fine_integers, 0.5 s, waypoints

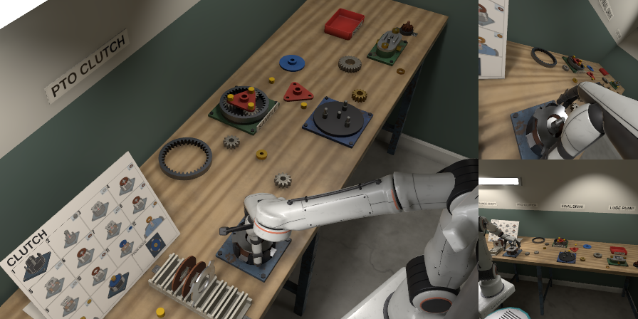R 470 226 68, 2 0 -100, 83 -56 1, 131, tips 21 -12 176, 34 142 178, 9 139 178, -14 57 94, -30 56 85. Base. Camera -159 778 1275, 53 -42 -73, -62 -78 0
47043,22625,6812,27668,14727,262,13119,2127,-1207,17627,3383,14155,17798,900,13929,17804,-1404,5711,9411,-3036,5565,8473,0,0,0

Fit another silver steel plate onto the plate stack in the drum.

47019,22661,6826,27669,14724,267,11084,2133,296,17928,3276,13234,17927,900,13152,17792,-1398,5704,8709,-2891,5673,7841,-2,-12,0
